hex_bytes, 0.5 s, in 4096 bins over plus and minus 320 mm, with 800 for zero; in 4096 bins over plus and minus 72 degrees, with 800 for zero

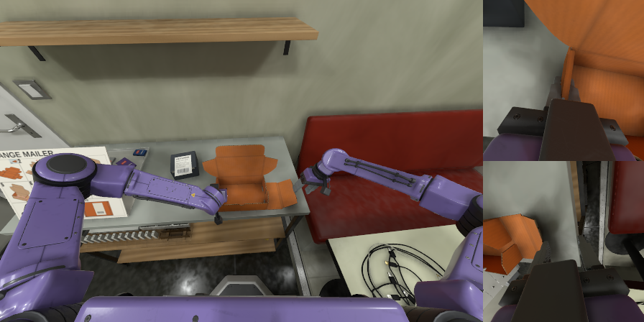R 267 627 370, -29 96 -1, 96 29 5, 55. L -108 641 364, -3 80 59, 100 0 5, 13. Base. Camera 663, 0 76 65, 100 0 0

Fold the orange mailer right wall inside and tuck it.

80172C8459467FC803666800800800800800800F4F800800800
